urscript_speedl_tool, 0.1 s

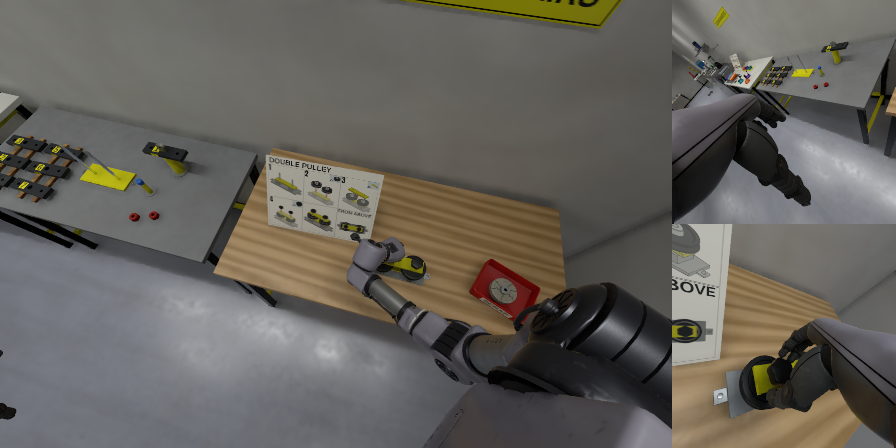R 171 916 331, 0 100 -1, 84 1 55, 51, tips 15 15 124, 23 80 125, 5 81 125, -12 41 62, -27 37 57. L -606 570 -39, 0 100 0, 69 0 -73, 96, tips 15 12 123, 26 -105 124, 5 -106 125, -16 -106 122, -40 -102 103. Base. Camera 1883, 0 90 44, 100 0 0

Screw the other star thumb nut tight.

speedl(in_tool([0.000, 0.000, 0.000, -0.01, -0.01, -2.16]), a=5) # right
rq_move(121) # right
set_thumb([0.000, 0.000, 0.000]) # right
set_index([0.000, 0.000, 0.000]) # right
set_middle([0.000, 0.000, 0.000]) # right
set_ring([0.001, -0.006, 0.014]) # right
set_little([0.000, 0.000, 0.000]) # right
speedl(in_tool([0.000, 0.000, 0.000, 0.00, 0.00, 0.00]), a=5) # left
rq_move(0) # left
set_thumb([0.000, 0.000, 0.000]) # left
set_index([0.000, 0.000, 0.000]) # left
set_middle([0.000, 0.000, 0.000]) # left
set_ring([0.000, 0.000, 0.000]) # left
set_little([0.000, 0.000, 0.000]) # left
set_base([0.000, 0.000, 0.00])
